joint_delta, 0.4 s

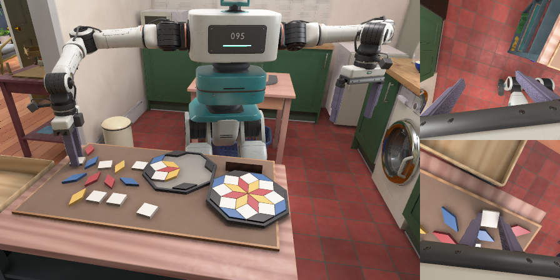R joints 107 98 -121 99 -94 76 -89, 321 -557 26, 0 1 -100, -100 -3 0, 41. L joints 116 81 -108 123 -82 94 -127, 350 360 166, 0 0 -100, 20 -98 0, 128. Torso joints 255. Base. Camera 1180 -199 545, -88 9 -48, 10 100 1

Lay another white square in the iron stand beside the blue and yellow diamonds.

R507510532537489541538495 B500500500
